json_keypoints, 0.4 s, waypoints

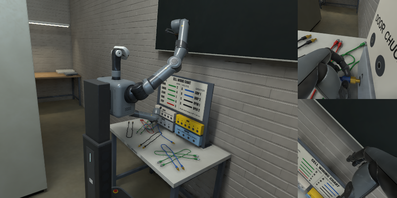R 553 -177 775, 0 0 -100, 100 0 0, 96, tips 17 -13 122, 29 106 123, 6 107 125, -18 107 121. L 644 104 46, 62 -2 -78, 19 -96 18, 0, tips 12 -35 109, 25 -55 111, 6 -45 63, -14 -43 57. Base. Camera -753 -1060 807, 71 65 -27, 68 -73 6
{"right": {"points": [553.0, -177.4, 894.8, 494.8, -177.4, 774.9, 610.8, -177.4, 774.8], "thumb": [16.8, -12.7, 121.9], "index": [29.1, 105.9, 123.5], "middle": [5.6, 107.0, 124.6], "ring": [-18.0, 106.8, 121.1]}, "left": {"points": [569.0, 106.6, 139.5, 645.6, 94.6, 47.4, 641.7, 113.9, 43.8], "thumb": [11.9, -35.3, 108.6], "index": [24.6, -54.6, 111.4], "middle": [5.6, -45.4, 63.1], "ring": [-13.5, -42.7, 56.7]}, "base": [0.0, 0.0, 0.000]}

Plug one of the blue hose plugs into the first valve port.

{"right": {"points": [552.3, -178.0, 894.8, 494.3, -177.9, 774.8, 610.3, -177.9, 774.8]}, "left": {"points": [574.3, 103.9, 144.0, 652.1, 91.6, 52.9, 648.2, 110.9, 49.3], "thumb": [20.0, -56.8, 95.8], "index": [22.6, -33.3, 94.4], "middle": [5.6, -45.1, 62.4], "ring": [-13.6, -42.6, 56.7]}}
